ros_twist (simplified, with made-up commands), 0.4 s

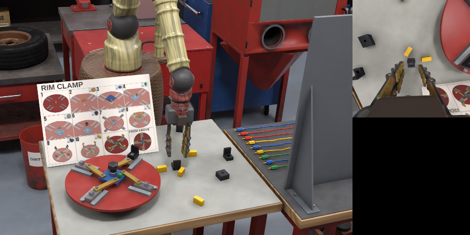R 580 31 75, -1 -1 -100, -17 -99 1, 44. Base. Camera 2006 -618 1041, -81 36 -47, 39 92 4

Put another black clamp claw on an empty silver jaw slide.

twist: {linear: {x: -0.001, y: 0.000, z: -0.009}, angular: {x: 0.00, y: -0.01, z: 0.01}}
gripper: {position: 0.044}
cmd_vel: {linear: {x: 0.000, y: 0.000}, angular: {z: 0.000}}
